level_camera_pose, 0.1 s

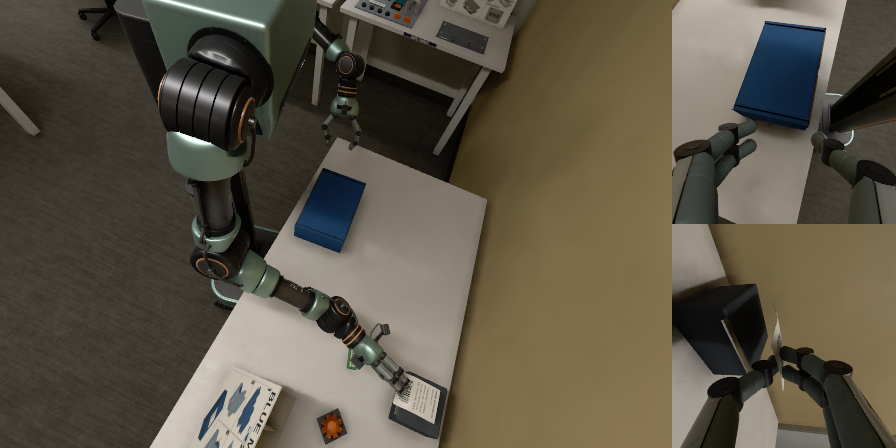R 272 819 30, 72 14 -68, 10 -99 -9, 0, tips 0 -10 146, 12 3 145, -12 4 144. L 123 776 757, -1 85 -53, -99 8 15, 59, tips 0 39 145, 12 -38 147, -12 -38 146. Base. Camera 1753, 12 86 49, 99 -14 0
R568705257572514432510401491000t500500500i500500500m500500500 L531694439499585447401508515059t500500500i500500500m500500500 B500500500

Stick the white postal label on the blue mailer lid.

R569705257t500511496i500493497m500494498 L531694439499585447401508515060
